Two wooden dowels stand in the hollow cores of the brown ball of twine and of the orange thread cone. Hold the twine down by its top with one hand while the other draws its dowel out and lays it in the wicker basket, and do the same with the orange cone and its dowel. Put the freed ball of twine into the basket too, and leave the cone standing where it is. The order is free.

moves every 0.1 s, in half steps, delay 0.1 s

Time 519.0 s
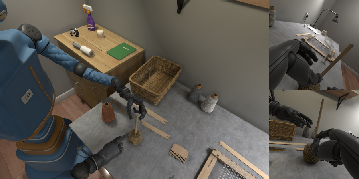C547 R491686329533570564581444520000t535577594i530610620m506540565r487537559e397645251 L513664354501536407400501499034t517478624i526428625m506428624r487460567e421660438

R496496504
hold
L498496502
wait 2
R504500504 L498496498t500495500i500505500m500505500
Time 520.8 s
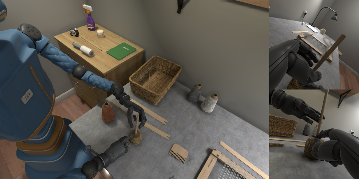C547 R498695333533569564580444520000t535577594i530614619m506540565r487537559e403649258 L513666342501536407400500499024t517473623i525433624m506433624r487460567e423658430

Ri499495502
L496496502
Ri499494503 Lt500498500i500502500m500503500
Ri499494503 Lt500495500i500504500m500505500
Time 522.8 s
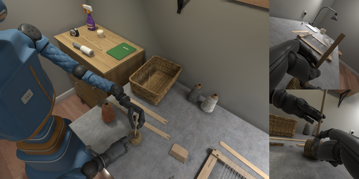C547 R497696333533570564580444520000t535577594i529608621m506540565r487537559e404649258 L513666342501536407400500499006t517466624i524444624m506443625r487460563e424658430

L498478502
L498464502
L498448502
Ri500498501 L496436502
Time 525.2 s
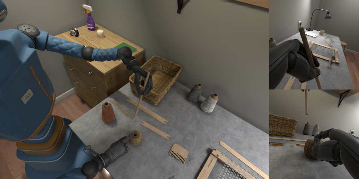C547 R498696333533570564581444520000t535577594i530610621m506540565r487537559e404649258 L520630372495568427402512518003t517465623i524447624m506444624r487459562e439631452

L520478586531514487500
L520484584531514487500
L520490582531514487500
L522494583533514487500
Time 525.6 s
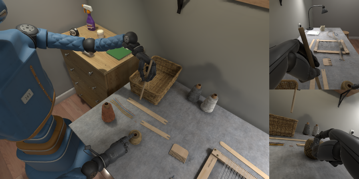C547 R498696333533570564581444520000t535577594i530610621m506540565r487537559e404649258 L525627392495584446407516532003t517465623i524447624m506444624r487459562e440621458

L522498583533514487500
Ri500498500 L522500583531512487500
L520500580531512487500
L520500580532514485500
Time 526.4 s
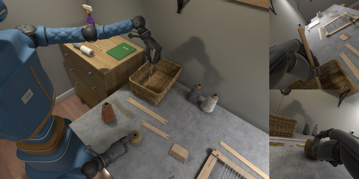C547 R498696333533570564581444520000t535577594i530610620m506540565r487537559e404649258 L537629432508599494420510559003t517465623i524447624m506444624r487459562e442606460

L512534558527508489500
L510550543523506488500
L505568533523504492500
L504576524521502492500
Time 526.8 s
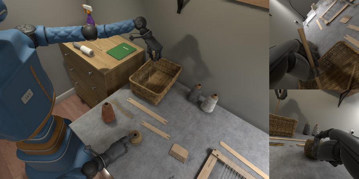C547 R498696333533570564581444520000t535577594i530610620m506540565r487537559e404649258 L540638442515598510424505564003t517465623i524447624m506444624r487459562e441609461

L502580518519502492500e493538509
L502582520519502492500
L502582520519502492500
L500582518517502494500
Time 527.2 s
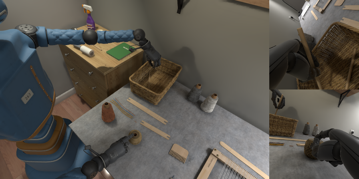C547 R498696333533570564581444520000t535577594i530610620m506540565r487537559e404649258 L542657448521595525425499566003t517465623i524447624m506444624r487459562e439619464

L500576518517502494500
L500570516515500493500
L499562510509498495500
L498550504502494498500
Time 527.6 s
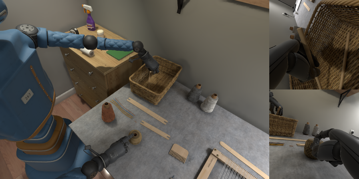C547 R498696333533570564581444520000t535577594i530610621m506540565r487537559e404649258 L543674452525590535425495566003t517465623i524447624m506444624r487459562e438626462

L496538498494488499500
L495532491486482499500
Ri500499501 L495530491482476500500
L495530491480472500500
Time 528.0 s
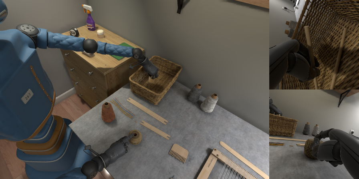C547 R498696333533570564581444520000t535577594i530610621m506540565r487537559e404649258 L543684451522592532418499558003t517465623i524446624m506444624r487459562e438629458

L495530491480470500500
L494528495480472500500
Ri500499500 L494522497484476500500t500498500
L492518497488482501500t500499500
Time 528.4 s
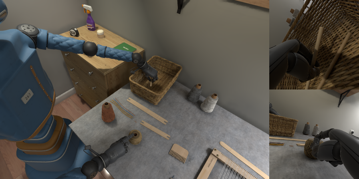C547 R498696333533570564581444520000t535577594i530611621m506540565r487537559e404649258 L543691449515596522408506538001t517463623i524447624m506445624r487459562e438631455

L494508497492490499500t500502500i500496501m500497500r500501501
Ri500498501 Lt500508501i501490501m500491501r500501503
Lt500511501i501487501m500488501r500501505
Lt500509500i501490500m500490500
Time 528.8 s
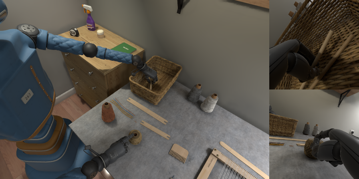C547 R498696333533570564581444520000t535577594i530611621m506540565r487537559e404649258 L543693449514597518405508532011t517467623i525440625m506440624r487460564e438632454

hold
Lm500498500
Lt500501500i500499500
hold
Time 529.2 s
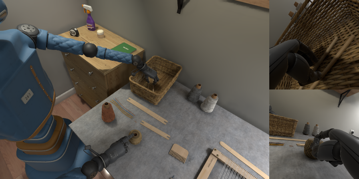C547 R498696333533570564581444520000t535577594i530610621m506540565r487537559e404649258 L543693449514597518405508532025t517474623i525433624m506432624r487460567e438632454

hold
Ri500499500
hold
Ri500498500 L492494499
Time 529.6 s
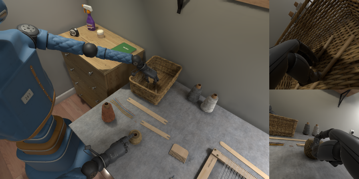C547 R498696333533570564581444520000t535577594i530611621m506540565r487537559e404649258 L543693449514597518405508532026t517474623i525432624m506432624r487460567e438632454

L490494497
hold
Ri500498501
Ri500497501
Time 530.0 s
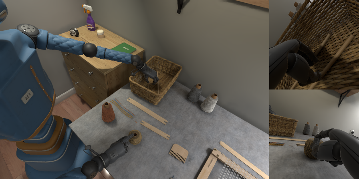C547 R498696333533570564581444520000t535577594i530610620m506540565r487537559e404649258 L542693449514597518405508532026t517474623i525432624m506432624r487460567e437633456

hold
Ri500498501
Ri500498501
hold
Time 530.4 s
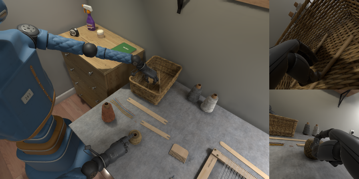C547 R498696333533570564581444520000t535577594i529610621m506540565r487537559e404649258 L542693448514597518405508532026t517474623i525432624m506432624r487460567e437633456

Ri500498501
hold
hold
hold
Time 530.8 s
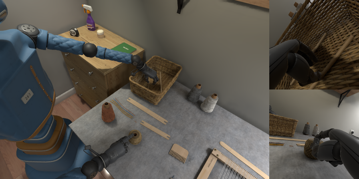C547 R498696333533570564581444520000t535577594i530610621m506540565r487537559e404649258 L542693448514597518405508532026t517474623i525432624m506432624r487460567e437633455

hold
hold
hold
hold
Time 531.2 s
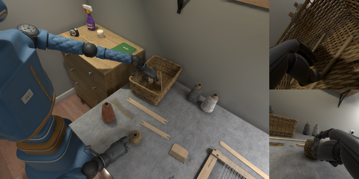C547 R498696333533570564581444520000t535577594i529610621m506540565r487537559e404649258 L542693448514597518405508532026t517474623i525432624m506432624r487460567e437633455

hold
R496492502i500499500 L494486499t500502500i500498500m500498500
R494484501 L494474501
R488470499 L496456504
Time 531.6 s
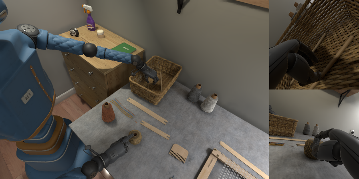C547 R497695333533570564581444520000t535577594i529609621m506540565r487537559e403648257 L542691448514597518406508532028t517476623i526431624m506431625r487460567e437633457

R482460494i500501500 L498436504498500502500t500503500i500497500m500497500
R473456487 L499416506494502503500t500508500i501492500m500492500
R466454475 L499406512490502503500t500510500i501490500m500490500
R456458459 L501400514488500503500m500493500e511448513
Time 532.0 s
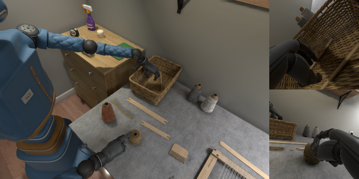C547 R493687331533570564581444520000t535577594i529610621m506540565r487537559e398645251 L543677449513598515406507532039t517481623i526425625m506425625r487460567e438627462

R447466449 L499402512485500505500t500501500i500499500m500499500
R441470442 L494416495483500504500t500504500i500496500m500496500
R440470438 L489440473483498504500t500510500i501491500m500491500
R442472438 L483464448481496506500t500515500i501486500m500486500
